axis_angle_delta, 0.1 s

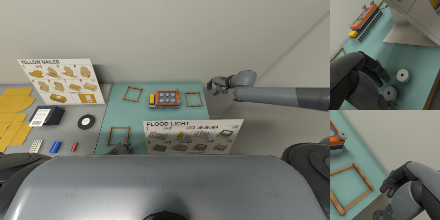R 553 -303 127, 1 -1 -100, 91 41 0, 35, tips 17 21 124, 26 72 124, 6 72 124, -13 40 67. L 186 218 27, 1 0 -100, -87 49 -1, 38, tips 17 -20 124, 26 -74 125, 6 -74 124, -13 -40 66. Base. Head 0 62. Camera 115 0 689, 47 0 -88, 0 -100 0

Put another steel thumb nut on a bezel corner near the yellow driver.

right position: 0.0 0.0 0.0; gripper: 3.5; thumb: 0.0 0.0 0.0; index: 0.0 0.0 0.0; middle: 0.0 0.0 0.0; ring: 0.0 0.0 0.0
left position: 0.0 0.0 -1.4; rotation: 0.85 -0.52 -0.09 0.3; gripper: 3.8; thumb: 0.0 0.1 0.0; index: 0.0 0.0 0.0; middle: 0.0 0.0 0.0; ring: 0.0 -0.1 -0.1
base: 0.0 0.0 0.0
head: 0.0 -0.1
